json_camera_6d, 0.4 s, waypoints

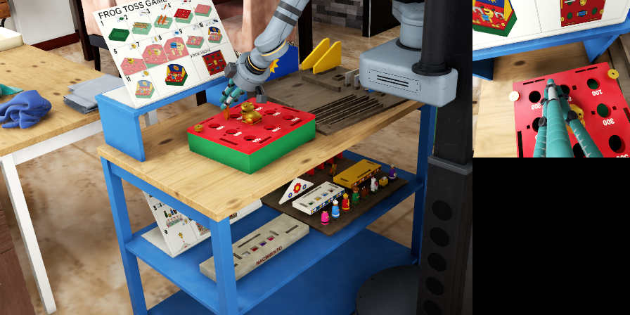R -33 -168 1804, -43 45 78, 31 -74 60, 12. Base. Camera 816, -8 -88 -46
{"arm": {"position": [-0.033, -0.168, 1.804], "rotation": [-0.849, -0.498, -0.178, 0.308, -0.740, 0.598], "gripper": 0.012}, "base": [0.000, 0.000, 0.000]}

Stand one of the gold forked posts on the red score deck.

{"arm": {"position": [-0.031, -0.158, 1.811], "rotation": [-0.849, -0.498, -0.177, 0.309, -0.740, 0.598], "gripper": 0.000}, "base": [0.000, 0.000, 0.000]}
